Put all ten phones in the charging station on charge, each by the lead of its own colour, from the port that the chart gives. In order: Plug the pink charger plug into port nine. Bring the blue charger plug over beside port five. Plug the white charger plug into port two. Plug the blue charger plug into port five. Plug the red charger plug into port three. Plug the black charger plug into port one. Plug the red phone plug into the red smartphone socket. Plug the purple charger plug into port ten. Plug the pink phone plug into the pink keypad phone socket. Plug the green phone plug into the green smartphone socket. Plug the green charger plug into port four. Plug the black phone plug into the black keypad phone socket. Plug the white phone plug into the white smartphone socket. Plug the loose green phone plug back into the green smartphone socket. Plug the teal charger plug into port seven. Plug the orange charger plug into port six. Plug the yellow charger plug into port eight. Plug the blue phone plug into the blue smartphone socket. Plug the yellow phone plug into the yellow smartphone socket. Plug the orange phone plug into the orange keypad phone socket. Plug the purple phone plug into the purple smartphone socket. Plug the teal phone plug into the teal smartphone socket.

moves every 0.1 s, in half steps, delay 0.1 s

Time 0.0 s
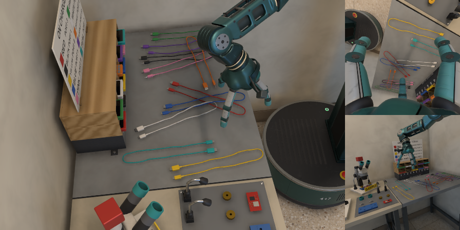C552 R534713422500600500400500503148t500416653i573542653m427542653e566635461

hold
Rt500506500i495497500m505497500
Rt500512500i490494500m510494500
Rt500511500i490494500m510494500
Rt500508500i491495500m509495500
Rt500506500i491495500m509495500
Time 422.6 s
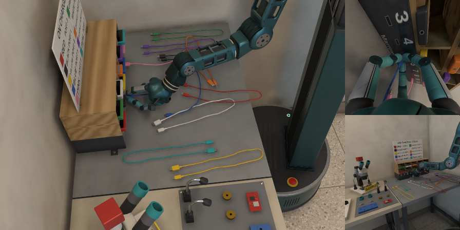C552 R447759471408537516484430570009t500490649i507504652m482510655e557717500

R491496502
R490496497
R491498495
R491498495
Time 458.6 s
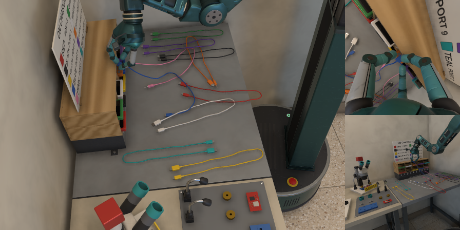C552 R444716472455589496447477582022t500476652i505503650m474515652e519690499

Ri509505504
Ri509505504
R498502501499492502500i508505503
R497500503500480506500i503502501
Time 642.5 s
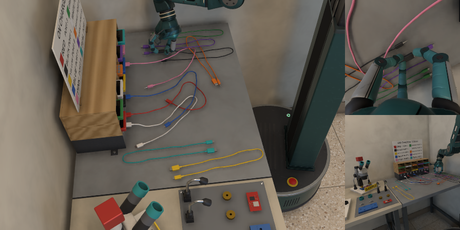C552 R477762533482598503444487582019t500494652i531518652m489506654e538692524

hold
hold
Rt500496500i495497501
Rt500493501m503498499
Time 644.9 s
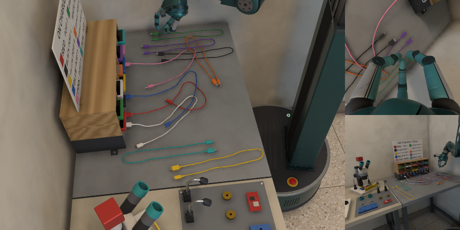C552 R477739542453588505465476591009t500490653i517510656m491505654e554699524

hold
hold
hold
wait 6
R500496500501502504500
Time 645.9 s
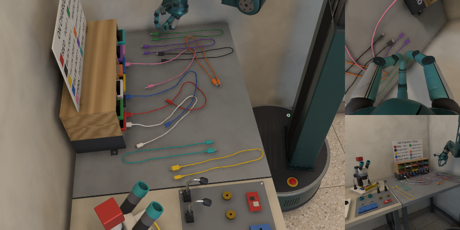C552 R477739542452588505466476591009t500491653i517510656m491505654e554699523

R500490500505506512500
R502484499507508519500
R503482497507508519500
R502488499503506511500
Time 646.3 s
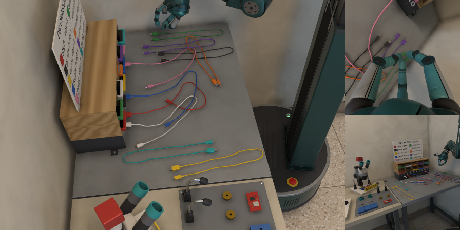C552 R477736542444582511473469591009t500491653i517510656m491505654e560701520

hold
hold
hold
hold
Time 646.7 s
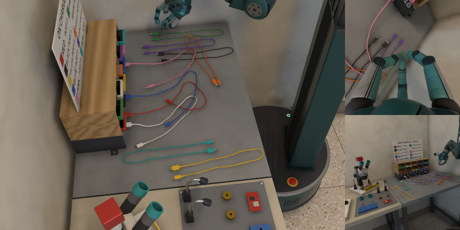C552 R477735542442581512475468591009t500491653i517510656m491505654e561701520

R502526494499498496500t500497500i494496497m498501499
R503552490499496489500t500494500i496498497m496502499
R501572490497490474500
R496580491494484463500i500500499
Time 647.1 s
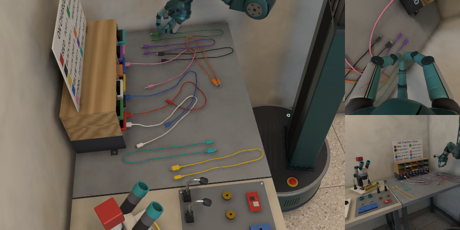C552 R478745540450586509469472591011t500486653i513507653m489507653e558700521

R496576491492486462500
R500560494494490471500
R501532496496496484500
hold
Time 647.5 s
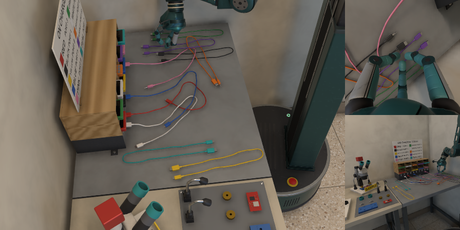C552 R477758539468595502457484589013t500485653i513507653m488507653e548696525

R502500499
hold
Ri505503500
hold
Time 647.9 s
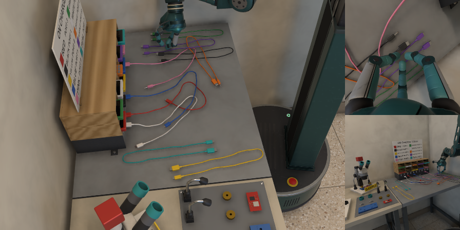C552 R478758539468595502457484589014t500485653i515509653m488507653e548696525

hold
Ri505503499
Ri505503499
Ri505503500
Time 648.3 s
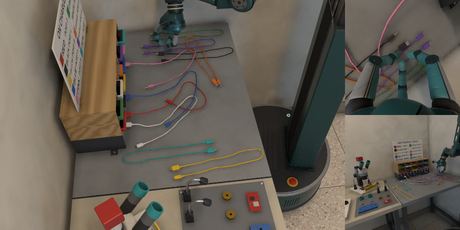C552 R478758539468595502457484589019t500485653i521512652m488507653e548696525

Ri507504501
hold
hold
Ri502501500
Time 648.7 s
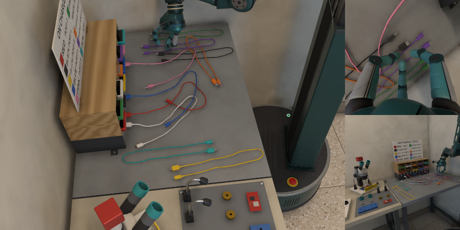C552 R478758539468595502457484589024t500485653i527516653m488507653e548696525

hold
hold
Ri502501500
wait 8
R495510495496502491500
R491522489493504479500
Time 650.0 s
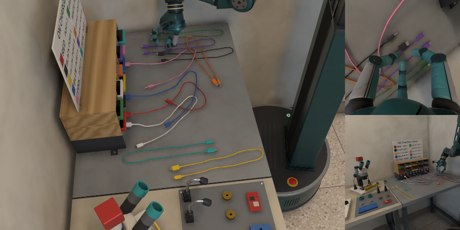C552 R478759538471596501457486589025t500485653i528516653m488507653e546696525

R487528488491504474500
R486528490490504476500
R490524493494504477500
R497520497496502478500
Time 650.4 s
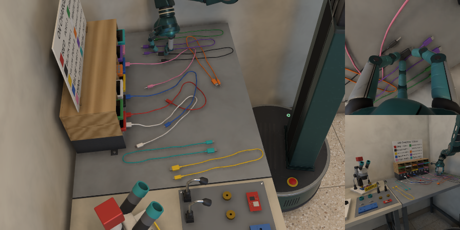C552 R476765536488599496459499591025t500485653i529516653m488507653e533688529

R500512500497500487500
R500508500
hold
R502506499
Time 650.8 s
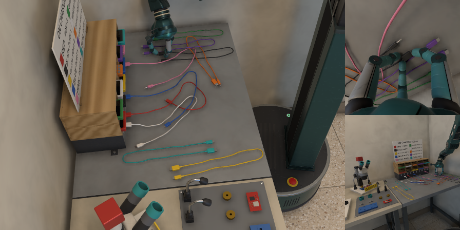C552 R475766536494600495459502591025t500485653i529517653m488507652e528683531

Ri499499499
R502506499501500498500
hold
hold
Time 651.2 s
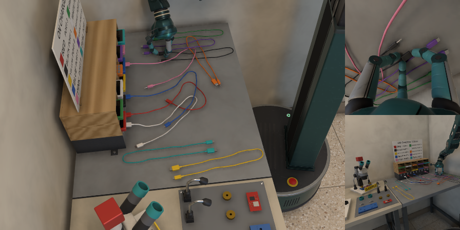C552 R476766536494600495459502591024t500485653i529517652m488507652e527683531

Ri498499500
hold
Ri498499501
hold
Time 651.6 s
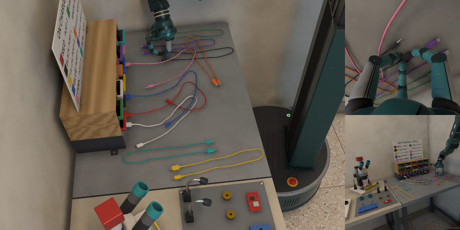C552 R475766536494600495459502591024t500485653i529516653m488507652e527683531

hold
R502508499i500500499
R502510499
Ri501500499
hold
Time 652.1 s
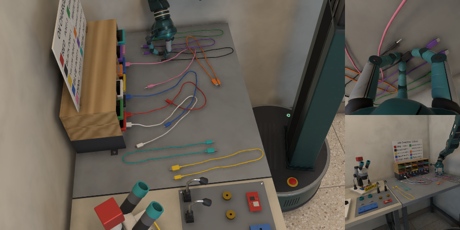C552 R475766536494600495459502591024t500485653i529517652m488507652e527683531

Ri500500501
hold
R502510499t500507500i499499502m505497500
hold
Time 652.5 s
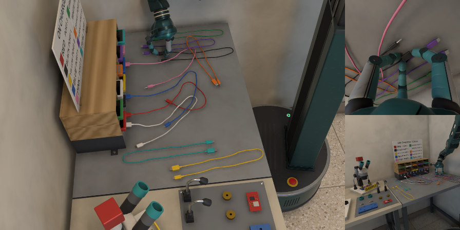C552 R475766536494600495459502591024t500485653i529517653m488507652e527683531

Rt500507500i498499501
Rt500508499m505497500
Rt500510498i497498499
Rt500511496i498499498
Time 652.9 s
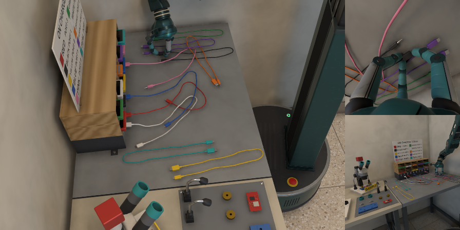C552 R476766536494600495459502591020t500490655i529517654m490506654e527683531

hold
hold
Rt500498498i498499499
Rt500495499
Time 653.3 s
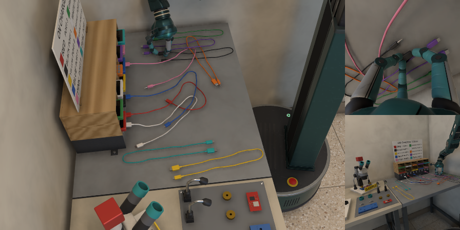C552 R476766536494600495459502591019t500491654i530517653m491505654e527683531

Rt500495498i497498499
Rt500500497i495497500
Rt500504497i494496500m501499500
Rt500505500i493496500
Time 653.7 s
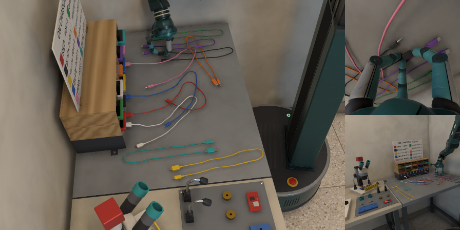C552 R476766536494600496459502591021t500487652i530517653m493504653e527683531

hold
R501510498
Rt500504499
R501510498t500507498
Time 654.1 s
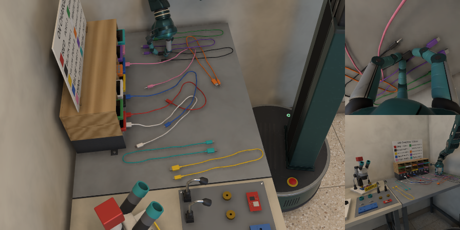C552 R476766536494600496459501591020t500489653i530517653m492505653e528683531

Rt500509497
Rt500511496
Rt500512495
Rt500513494i495497499m501499499
hold
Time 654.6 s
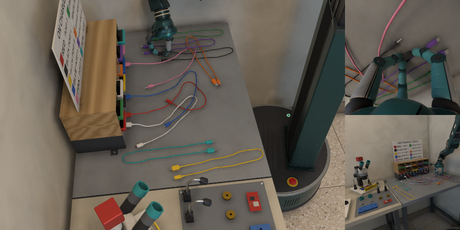C552 R476766536494600496459502591019t500491654i530517654m491505653e528683531

hold
hold
hold
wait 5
R502500501499500502500
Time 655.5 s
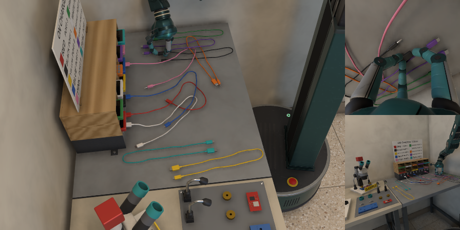C552 R476766536493600495459501591019t500492653i530517654m491505653e528683531

R502492501500500506500
R502480501503500513500t500498500
R504474499503502519500t500491502i497498499m502499499
R507480498502500515500
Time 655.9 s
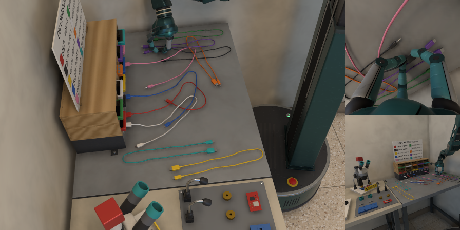C552 R475763536485599497459497591015t500493652i526515653m491505653e536690528

R504492499500500506500t500496501
Rt500501500
hold
hold
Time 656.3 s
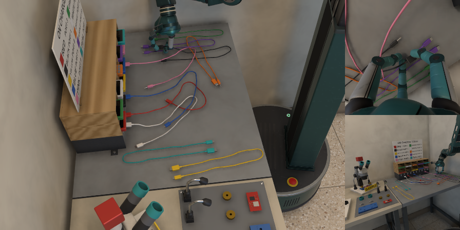C552 R476762536482598497459496591016t500491652i526515653m491505653e539691528

Rt500501500
Ri495497500
Ri495497501
hold
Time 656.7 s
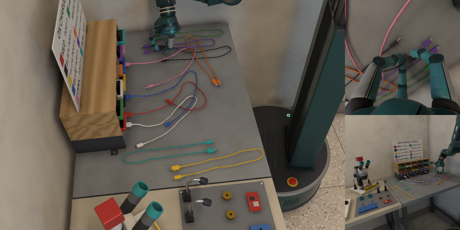C552 R476761536482598497459495591014t500491652i523513653m491505653e538691528

Ri495497501
hold
Ri495497501
hold
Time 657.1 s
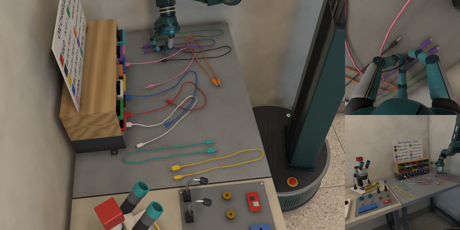C552 R476761536482598497459495591012t500492652i521512656m491505653e538691528

Ri494497500
Ri494496499
hold
hold
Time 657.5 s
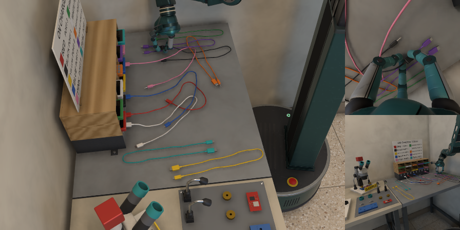C552 R476762536482598497459495591011t500492652i519511657m490506653e538691528

R500506500
R500512500
R500514500
R500512500
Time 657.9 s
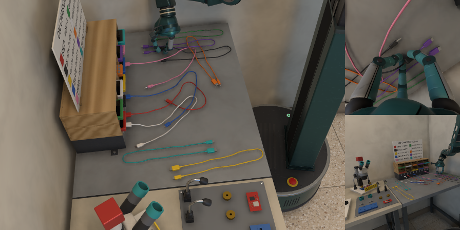C552 R476764536482598497459496591011t500492652i519511657m490506653e538691528

R500508500
hold
hold
hold
Rt500494499i506503500m495503500
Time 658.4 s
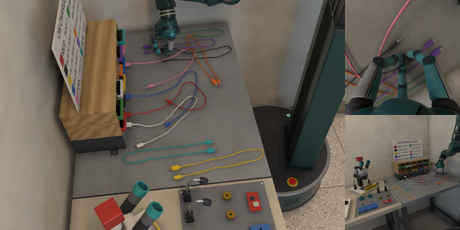C552 R476765536482598497459495591011t500492652i519511657m490506653e538691528

Ri505503499
Rt500492500
Rt500495501i505503500
Ri505503499
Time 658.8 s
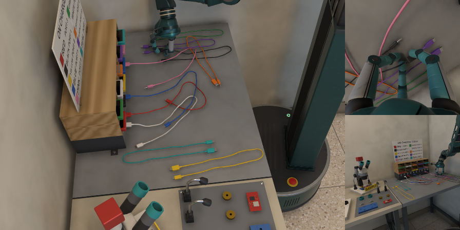C552 R476765536482598497459495591024t500483652i524514656m485508653e538691528

Ri505503499m499500499
Ri504503499
Ri502501498
hold
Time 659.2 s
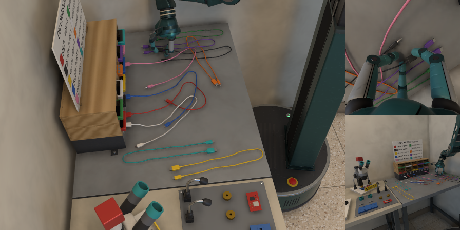C552 R476765536482598497459495591029t500483653i529517654m485509652e538691528

hold
Ri500500499
hold
hold
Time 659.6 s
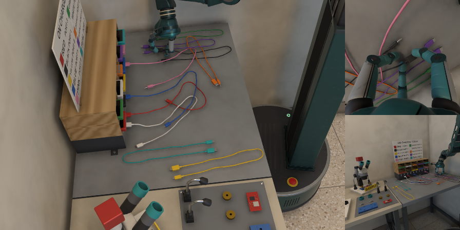C552 R476765536482598497459495591029t500482653i529517653m485509652e538691528

R505486505502498507500
R509474513506494514500
R513470514510492517500
R513472512508494517500
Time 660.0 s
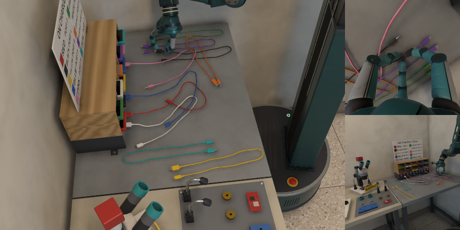C552 R477760538474596500457488589029t500482653i529517653m485509652e544694526

R508482508506496510500
hold
hold
R500500500
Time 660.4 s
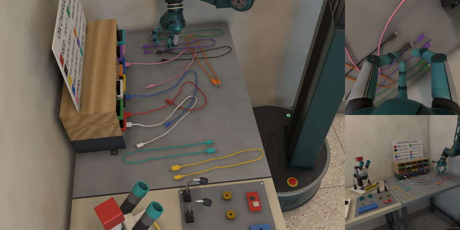C552 R478758539470595502456484588029t500482653i529517652m485509652e547696525

hold
hold
hold
hold
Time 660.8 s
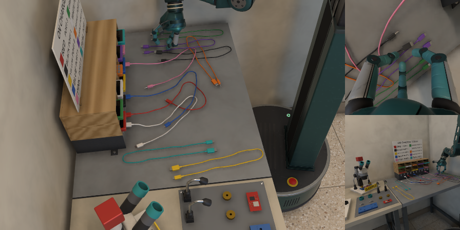C552 R478758539470595502456484588029t500482653i529517652m485509652e547696525

hold
hold
hold
R499518496500506506500
R500536494501510513500
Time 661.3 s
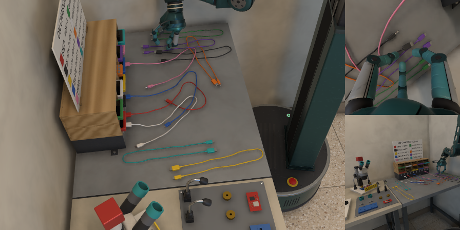C552 R478758539469595502456484588029t500482653i529517652m485509652e548696525

R502544492500512515500
R502540494500512515500
R501530496
R501520498501502504500
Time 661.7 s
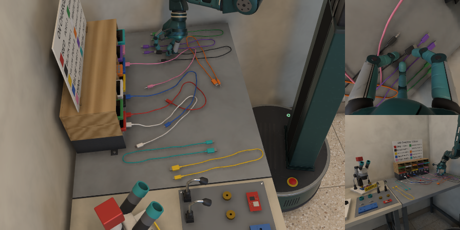C552 R478765538460591505466480592028t500484652i529517652m485509652e553698522

R501522498
R499526498
Rt500499501
hold
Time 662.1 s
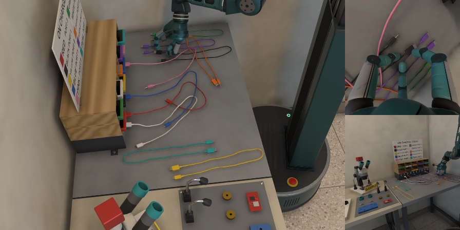C552 R478766538458591506466479592026t500485651i529517652m485509651e553699522

R503524490499494498500t500499501m500500502
R505524483499486498500m501499502
R507524477497482497500t500498501m503499501
R510524472497482497500m503498501
R510522474497488497500t500497501
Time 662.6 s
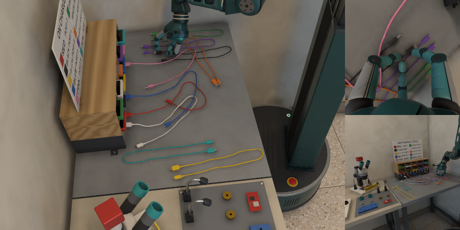C552 R478766537458591503459478588024t500488650i529517652m487507651e553699522

R508522479m500500502
hold
hold
hold
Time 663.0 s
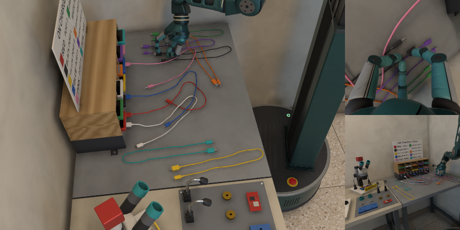C552 R478766535457590502456477587022t500488649i529517652m489506650e553699522

R506512487
R505504489495500495500
R499488496496500491500m495503502
R495472505497500487500
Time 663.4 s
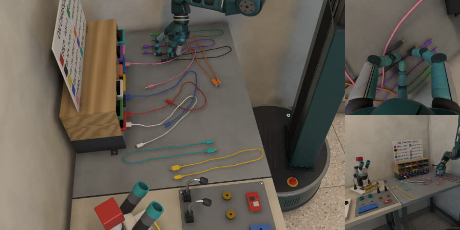C552 R479766534459591501455479587024t500486651i529517652m489506651e553699522

R488458513497500487500
R489458516497500487500m499501500
R493474510500500492500
R497492503501500496500
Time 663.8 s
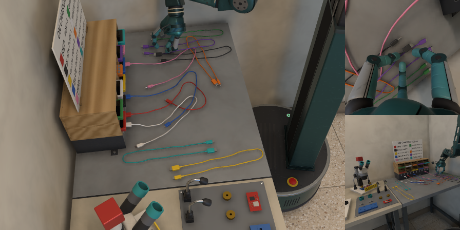C552 R477758537468595500454484587028t500484651i529517652m485509652e547696524

hold
hold
Ri497498500
hold
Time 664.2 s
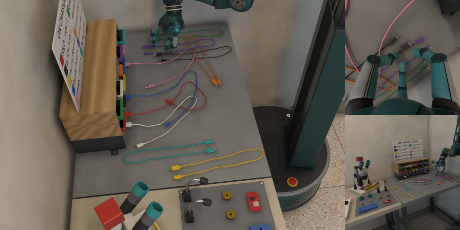C552 R477758537469595500453484587027t500484651i528516652m485509652e547696525

hold
R500500500
hold
hold
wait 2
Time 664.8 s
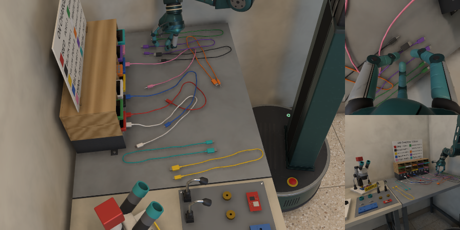C552 R477758537469595500453485587025t500484651i526515652m485509652e547696525

hold
R499510496500498484500
R498522491499498468500
R494526490498498462500
R498524491500498463500
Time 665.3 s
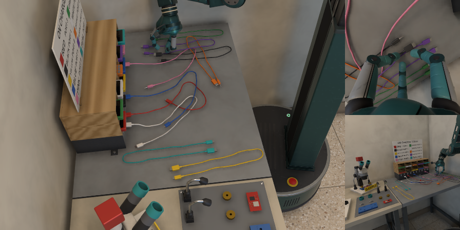C552 R477762535486599499451494587025t500484651i526515652m485509652e536690527

R500516494500498477500
R503510497
R502508499
R502510501i499500500
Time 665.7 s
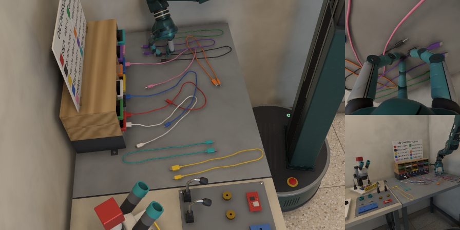C552 R477764534496600499449499586025t500484651i525515652m485509652e529685528

hold
R502508499501500498500i500500501
R503506490i500500502
R504504485
